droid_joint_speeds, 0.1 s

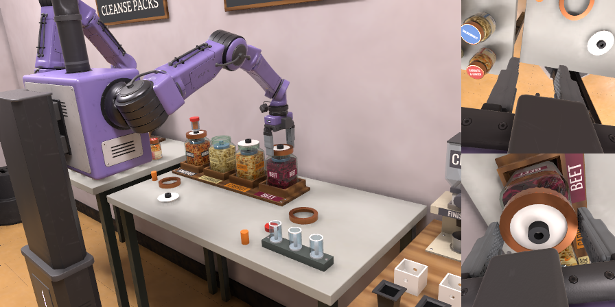R joints 115 3 17 60 -2 -67 129, 634 -183 156, 0 0 -100, -100 8 0, 94. L joints 169 0 -16 129 17 -48 -7, 380 330 262, 0 0 -100, 0 -100 0, 46. Torso joints 800. Base. Camera -442 -1056 593, 66 69 -30, 70 -71 -9

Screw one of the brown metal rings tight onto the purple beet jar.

[-0.12, 0.24, 0.43, -0.01, -0.53, -0.12, -1.52, 0.00, -0.02, 0.00, 0.00, 0.00, -0.01, 0.02, -0.01, 0.51, 0.006, 0.000, 0.000, 0.00]
